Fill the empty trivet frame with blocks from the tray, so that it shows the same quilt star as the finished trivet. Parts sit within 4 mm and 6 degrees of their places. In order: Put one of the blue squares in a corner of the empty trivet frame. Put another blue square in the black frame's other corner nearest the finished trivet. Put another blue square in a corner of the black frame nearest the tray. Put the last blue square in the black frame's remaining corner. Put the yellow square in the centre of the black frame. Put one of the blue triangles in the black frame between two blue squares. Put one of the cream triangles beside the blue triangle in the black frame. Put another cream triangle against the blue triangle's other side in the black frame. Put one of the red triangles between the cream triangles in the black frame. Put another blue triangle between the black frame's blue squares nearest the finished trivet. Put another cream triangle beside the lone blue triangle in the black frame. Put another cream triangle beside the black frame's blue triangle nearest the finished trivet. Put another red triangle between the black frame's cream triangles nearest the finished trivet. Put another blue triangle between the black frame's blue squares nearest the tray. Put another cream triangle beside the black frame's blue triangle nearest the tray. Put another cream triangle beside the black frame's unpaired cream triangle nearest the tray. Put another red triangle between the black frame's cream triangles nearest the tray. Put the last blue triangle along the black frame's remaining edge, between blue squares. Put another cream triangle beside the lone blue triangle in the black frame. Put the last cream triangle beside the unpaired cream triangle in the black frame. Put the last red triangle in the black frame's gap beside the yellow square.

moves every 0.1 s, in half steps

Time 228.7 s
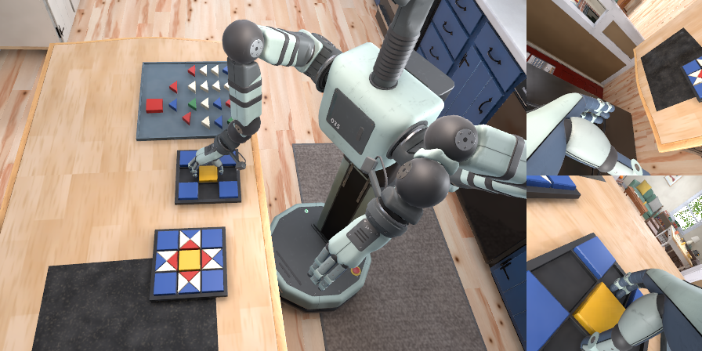C555 R474747422500600500401500490066t513499605i520578606m506578605r492534550e503631435 L540652314502600500583498556081t513510603i518411604m503411605r489410602e630615338

R504500502r500500504
R504496502r500500503
R504488504
R506478504
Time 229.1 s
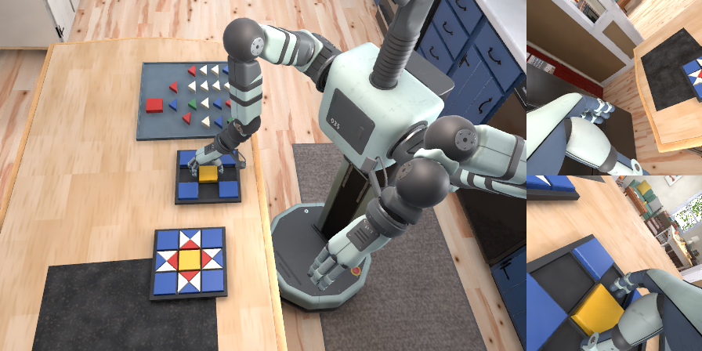C555 R474746422500600500401500490067t513499605i520578606m506579605r492534554e504629435 L540652314502600500583498556081t513510603i518411604m503411605r489410602e630615338

R506476504r500500501
R504480502
R504490502
hold
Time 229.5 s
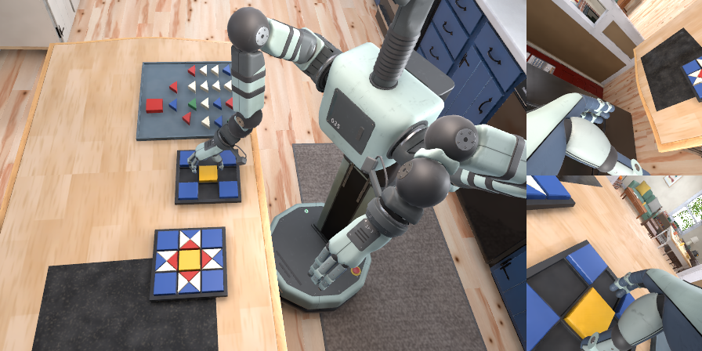C555 R474741422500600500401500490067t513499605i520578606m506579605r492534555e506625438 L540652314502600500583498556081t513510603i518411604m503411605r489410602e630615338

hold
R502504508t500501500m500498500
R499502518t500504500i500496500m500494500
R491502542t500508500i500493500m500491500
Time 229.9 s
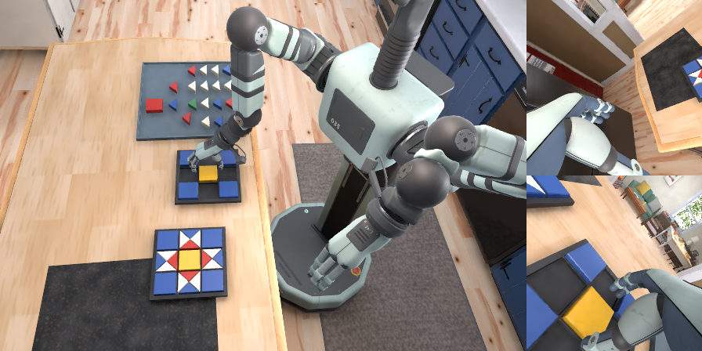C555 R474741423500600500401500490064t513500605i520578606m506577605r492534555e505625439 L540652314502600500583498556081t513510603i518411604m503411605r489410602e630615338

R480502569t499510500i500490500m500490500
R471502599498498500500t499511500i500490500m500489500
R466502623t500510500i500489500m500489500
R469502637500498502500t500510500i500495500m500495500
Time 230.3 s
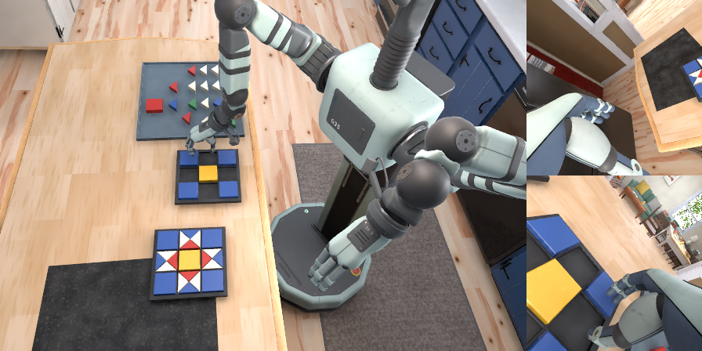C555 R468741442500600499401500489039t512512605i520565606m506563605r492534555e497624460 L540653313502600501583498556081t513510603i518411604m503411605r489410602e630615338

R473500645t500503500i500495500m500496500
R479500647t500503500i500496500
R489500644502496500500t500502499i499497499
R499502640502494500500t500507498i499495499m500497499r500500498e525512591
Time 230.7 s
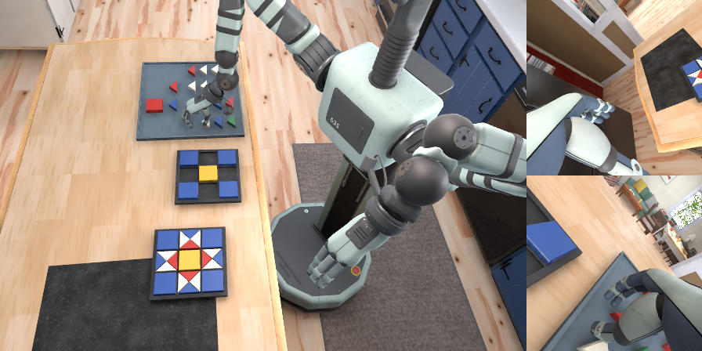C555 R463741467500600499401500488030t513517605i520560606m506560605r492534555e500625498 L540652314502600500583498556081t513510603i518411604m503411605r489410602e630615338

R505502636t500501500i500499500m499500500r500501500e509504528
R511502632502496500500t500503500i500498500m500498500r500500499e485504481
R514500628t500498501i500502501m500501501r500500501e479514481
R522500623500498500500i500502500e480520495
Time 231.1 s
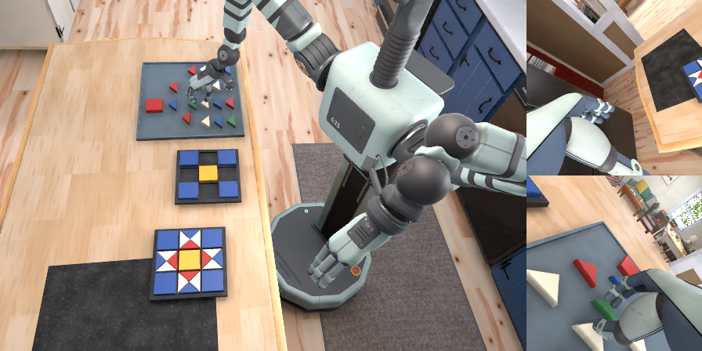C555 R464741497500600500401500485024t513521604i520558605m505558605r492534555e502626505 L540652314501600500583499556081t513510603i518411604m503411605r489410602e630614338

R530502619500498500500m500501500e486526512
R538502619500498502500e487530516
R544500615498498502500e487534516
R550502608500498500500
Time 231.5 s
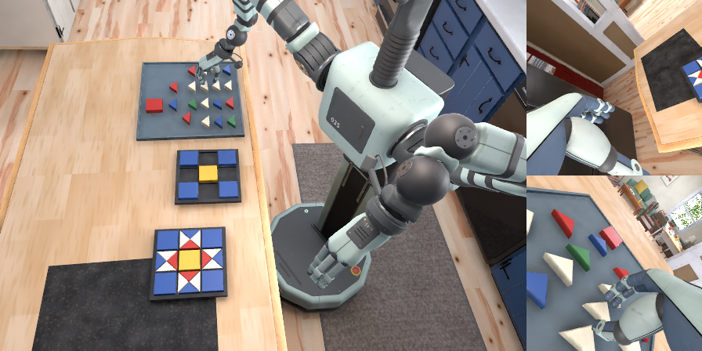C555 R470741522500600500401500483027t513519605i520560605m505559605r492534555e502632511 L540652314501600500583499556081t513510603i518411604m503411605r489410602e630614338

R554502602500498500500
R553502590e497536524
R551504576e493536516
R542508557500500500500
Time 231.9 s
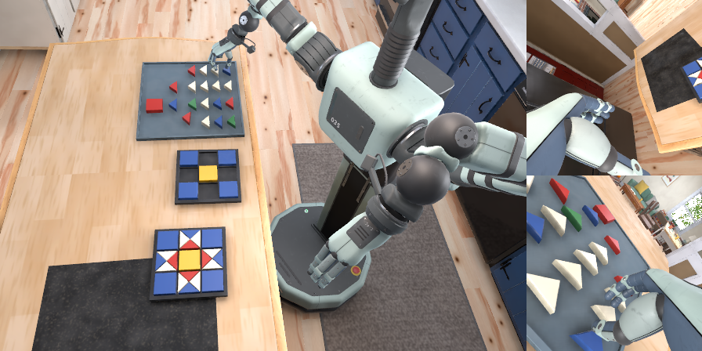C555 R481742540500600499402500482027t513519605i520560605m505559605r492534555e503641520 L540652314501600500583499556081t513510603i518411604m503411605r489410602e630614338

R527510537
R515506519
R508504508500500502500
hold
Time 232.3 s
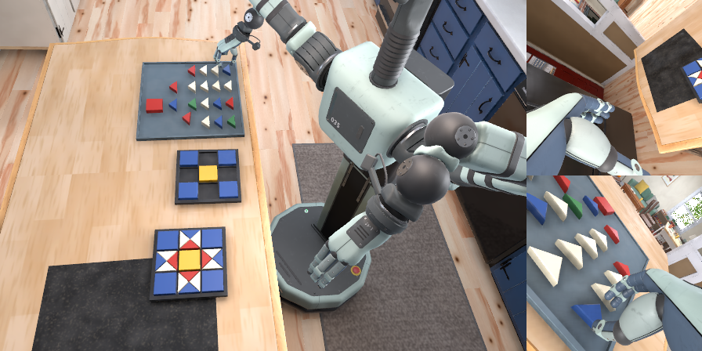C555 R484743545500600499402500481027t513519605i520560605m505559605r492534555e504645523 L540652314501600500583499556081t513510603i518411604m503411605r489410602e630614338

hold
hold
R506508500502500500500
R510514500502502500500
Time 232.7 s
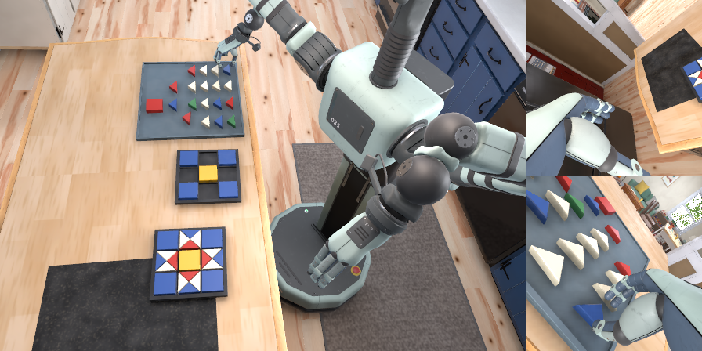C555 R484744545500600500402500481027t513519605i520560605m505559605r492534555e504646523 L540652314501600500583499556081t513510603i518411604m503411605r489410602e630614338

R510518500
R506518502
R504516504
R504514504
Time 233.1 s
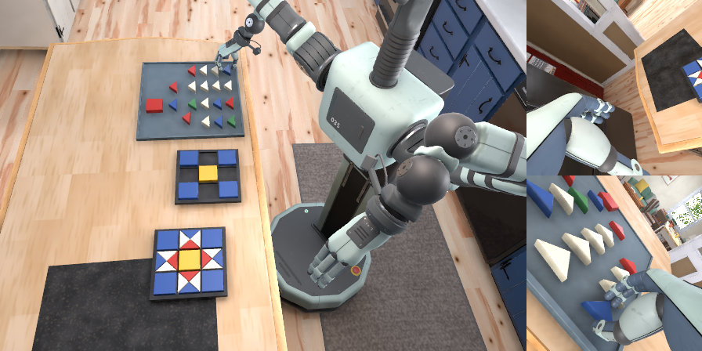C555 R485747545500600500402500482027t513519605i520560605m505559605r492534555e505648525 L540652314501600500583499556081t513510603i518411604m503411605r489410602e630614338

hold
R504504502
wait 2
R504500502t500503500i500498500m500499500
Rt500506500i500495500m500495500
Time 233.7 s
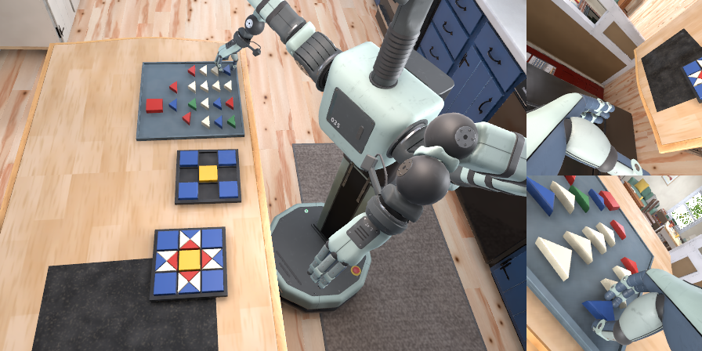C555 R485748545500600500402500482025t513521605i520559605m505559605r492534555e505648525 L540652314501600500583499556081t513510603i518411604m503411605r489410602e630614338

hold
Rt500505500i500495500m500495500
Rt500502500i500499500m500499500
Rt500506498i499498499m500498499r500500499
Rt501510497i499496499m500497498r500500497
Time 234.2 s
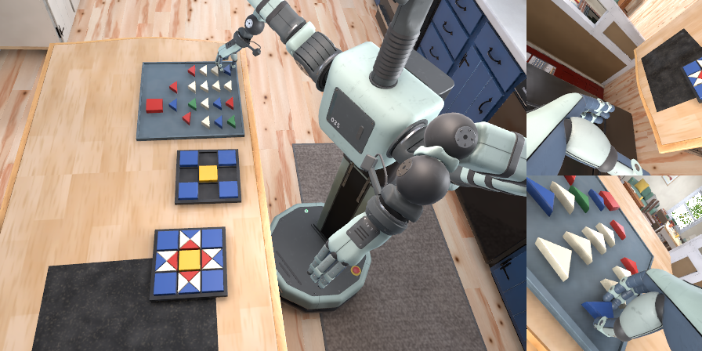C555 R485748545500600500402500482019t513523605i520556605m505555605r492534555e505648525 L540652314501600500583499556081t513510603i518411604m503411605r489410602e630614338

R504494502t501509497
R504486502t501509498i500495499m500495499
R504476502r500500498
R504472500500498500500r500500498
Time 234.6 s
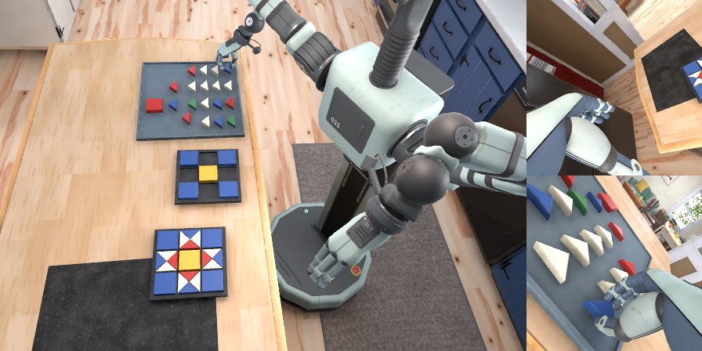C555 R484745545500600500402500482018t513525604i520556606m505555605r492534552e504646524 L540652314501600500583499556081t513510603i518411604m503411605r489410602e630614338

R502470492500492500500i499495499r500500498
R499474480500484502500
R494484456500468502500r500500498
R490494436500454500500
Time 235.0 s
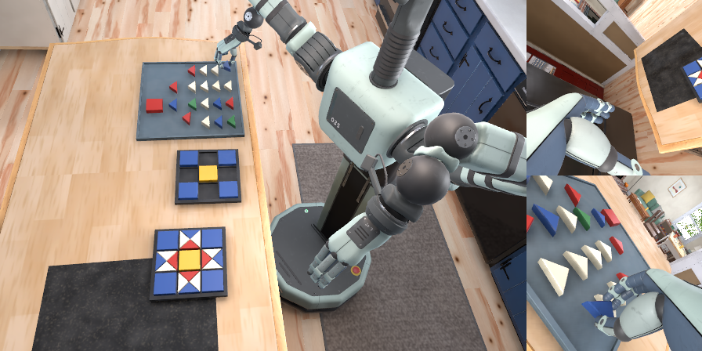C555 R483740539500600500405500470018t513525605i520555606m505555605r492534550e503643521 L540652314501600500583499556081t513510603i518411604m503411605r489410602e630614338

R483500419500442500500
R483500409500434500500r500501498
R481500403500430500500
R482500401500428500500
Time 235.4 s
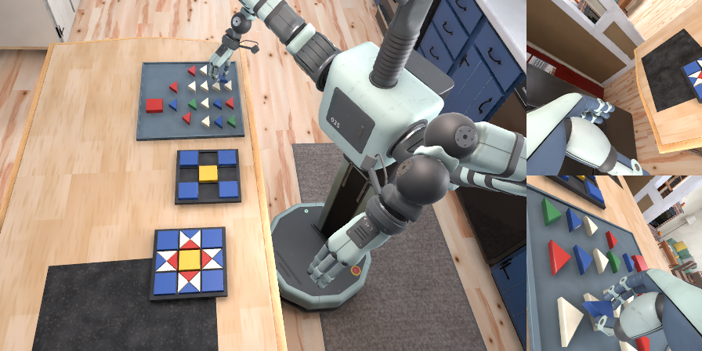C555 R479740521500600500428500430018t513525605i520555606m505555605r492535548e499640513 L540652314501600500583499556081t513510603i518411604m503411605r489410602e630614338

R482500401500428500500
R483500403500428500500r500501499
R480500401500428500500
R480500401500428500500
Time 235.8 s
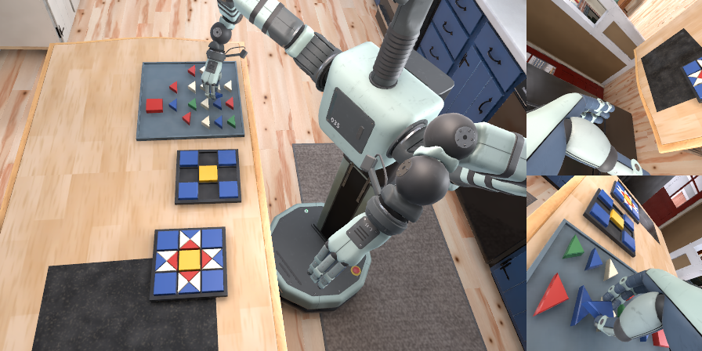C555 R475740502500600500467500406018t513525605i520555606m505555605r492535547e492637500 L540652314501600500583499556081t513510603i518411604m503411605r489410602e630614338

R483500403500430500500
R483500403500430500500
R485500402500430500500
R485500402500430500500
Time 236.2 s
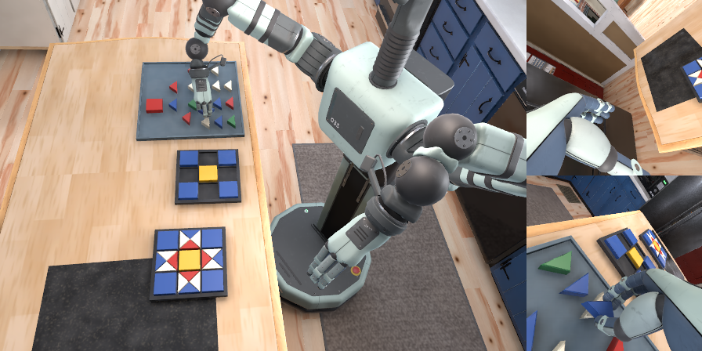C555 R469740481500600500518500402018t513525605i520555606m505555605r492536546e487637483 L540652314502600500583499556081t513510603i518411604m503411605r489410602e630614338

R485500402500430500500
R487500402498428498500
R489502404498428498500
R489502404500428500500
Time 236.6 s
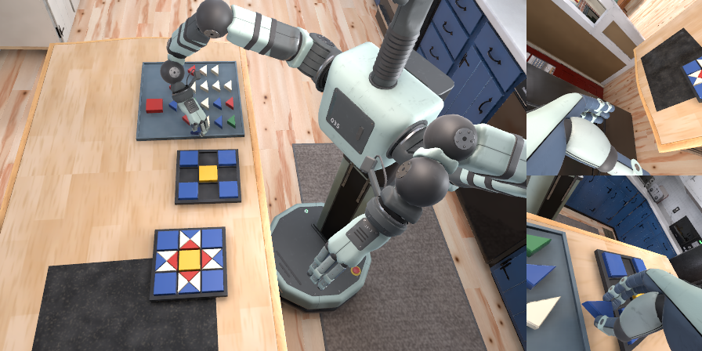C555 R464740457501600500570499429018t513525605i520555606m505555605r492536546e485641466 L540652314502600500583498556081t513510603i518411604m503411605r489410602e630614338

R491502402500428500500
R493504402500428500500e481570477
R495506404500428500500e476586491
R493502408498432500500e478602493
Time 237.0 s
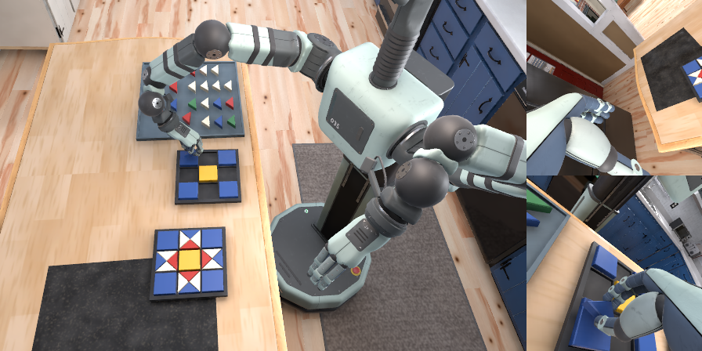C555 R460740436501600500596499473018t513525605i520555606m505555605r492536546e485649456 L540652314502600500583498556081t513510603i518411604m503411605r489410602e630615338

R493504422498440502500
R496504442500452504500
R505508464500468502500
R511510482500480502500
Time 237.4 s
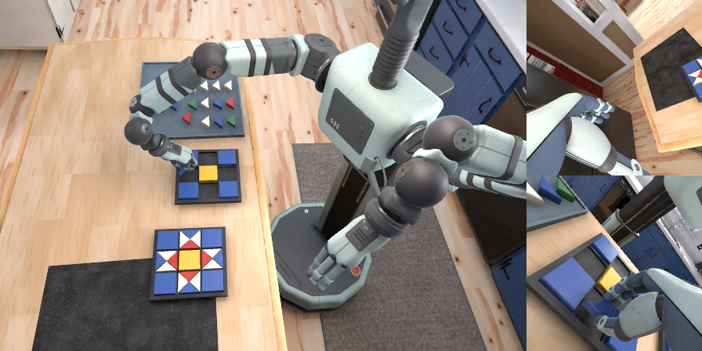C555 R455740422501600501600499505018t513525605i520555606m505555605r492536546e483661452 L540653314502600500583498556081t513510603i518411604m503411605r489410602e630615338

R514508496
hold
R514504504
hold
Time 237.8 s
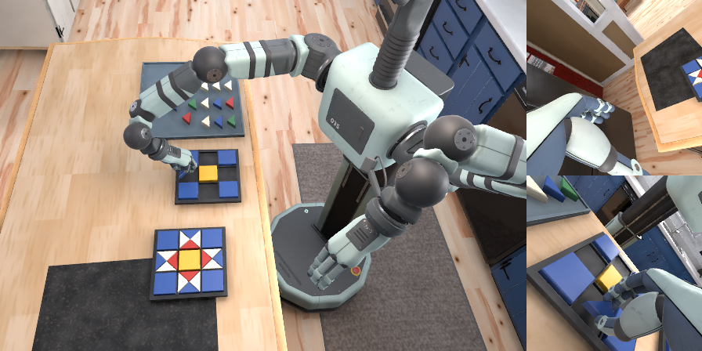C555 R455741420501600500599499510018t513525605i520555606m505555605r492536546e483662452 L540653314502600500583498556081t513510603i518411604m503411605r489410602e630615338

hold
hold
R516508507498500504500
R516512507494504504500
R514516508
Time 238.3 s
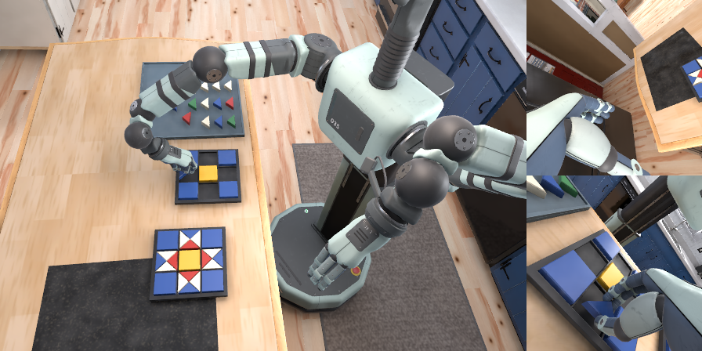C555 R455743421501600498600499507018t513525605i520555606m505555605r492536546e483662452 L540653314502600500583498556081t513510603i518411604m503411605r489410602e630615338

R514518506
R516516505
R516514503
R516512503
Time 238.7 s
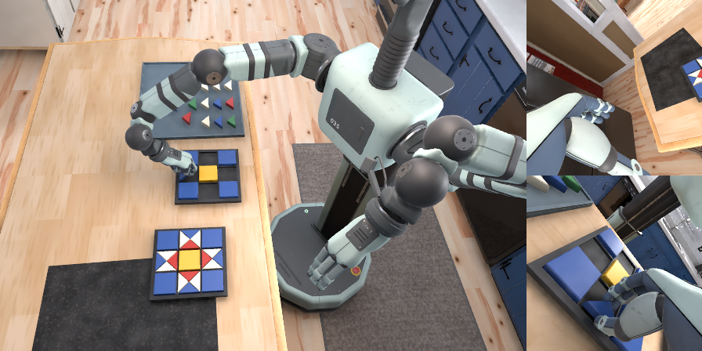C555 R455746421501600498600499507018t513525605i520555606m505555605r492536546e483665452 L540653314502600500583498556081t513510603i518411604m503411605r489410602e630615338

R516512503
R514510506
R512508506
hold
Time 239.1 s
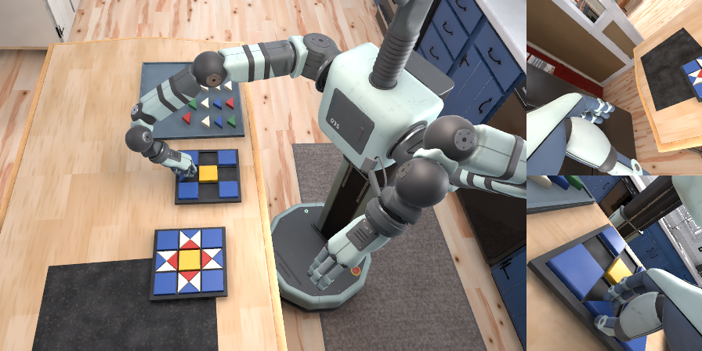C555 R455747421501600498600499507017t513525605i520555606m505555606r492536546e483666452 L540653314502600500583498556081t513510603i518411604m503411605r489410602e630615338

Rt501508498i499494498m500495498
hold
hold
Rt500504499i499497499m500498499
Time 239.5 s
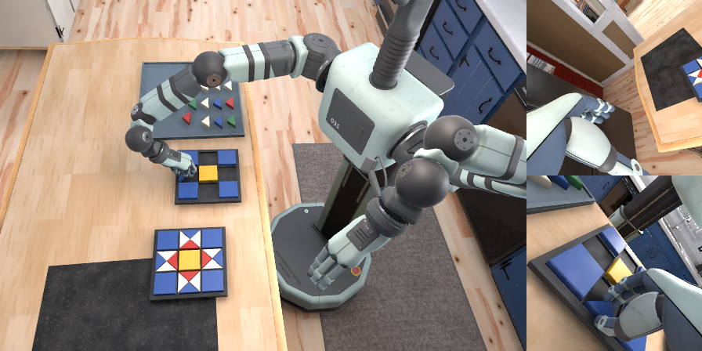C555 R455747421501600498600499507017t513525605i520555605m506554605r492536546e483666452 L540653314502600500583498556081t513510603i518411604m503411605r489410602e630615338

Rt500501500i500500501m500500501
Rt500499500i500501500m500501500
Ri500501500m500501500
Rt500499500
